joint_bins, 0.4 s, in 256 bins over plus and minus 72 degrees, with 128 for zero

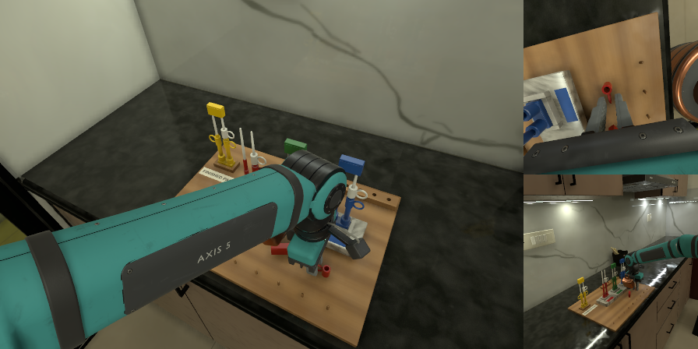R joints 35 6 105 -6 67 -107, 574 -389 34, -3 -10 -99, -96 27 0, 17. Camera 286 -381 587, 66 19 -72, 22 -97 -6

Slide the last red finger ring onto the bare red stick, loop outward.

128 128 128 128 128 128 39
